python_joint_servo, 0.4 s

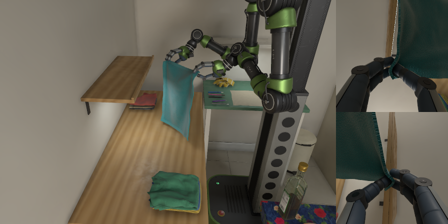R joints 13 -11 127 33 -89 -47, 522 -144 425, 74 66 -14, 10 10 99, 0, tips 0 -10 146, 12 4 147, -12 4 147. L joints -69 -24 138 -40 -98 63, 366 46 426, 98 9 -14, -14 -1 -99, 0, tips 0 7 145, 12 -4 146, -12 -6 147. Torso joints 843. Base. Camera 398 1243 891, 8 -86 -51, -100 -9 -1
right.servo_j([0.220, -0.192, 2.221, 0.571, -1.549, -0.818])
right.gripper.move(0.000)
right.move_thumb(0.000, -0.010, 0.146)
right.move_index(0.012, 0.004, 0.147)
right.move_middle(-0.012, 0.004, 0.147)
left.servo_j([-1.208, -0.427, 2.402, -0.705, -1.703, 1.107])
left.gripper.move(0.000)
left.move_thumb(0.000, 0.007, 0.145)
left.move_index(0.012, -0.004, 0.146)
left.move_middle(-0.012, -0.006, 0.147)
torso.move(0.843)
base.move(0.000, 0.000, 0.000)

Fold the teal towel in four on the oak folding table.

right.servo_j([0.297, -0.261, 2.198, 0.572, -1.531, -0.928])
right.move_thumb(0.000, 0.016, 0.131)
right.move_index(0.012, -0.016, 0.136)
right.move_middle(-0.012, -0.017, 0.136)
left.servo_j([-1.324, -0.410, 2.308, -0.694, -1.732, 1.245])
left.move_thumb(0.000, -0.018, 0.131)
left.move_index(0.012, 0.015, 0.136)
left.move_middle(-0.012, 0.015, 0.136)
